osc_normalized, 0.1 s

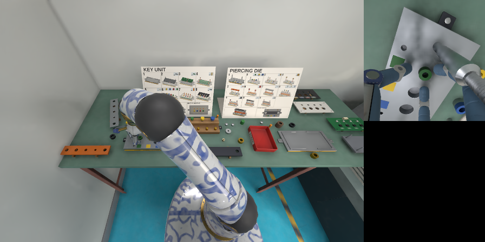R 409 378 41, 5 6 -100, 99 -11 4, 42, tips 0 -31 146, 23 13 146, -26 15 146. Base. Camera 15 151 687, 61 0 -79, 0 -100 0

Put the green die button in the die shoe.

[0.000, 0.000, 0.077, 0.000, 0.000, 0.000, 0.78, 0.000, 0.048, -0.017, -0.053, -0.031, -0.028, 0.061, -0.034, -0.027, 0.000, 0.000, 0.000]
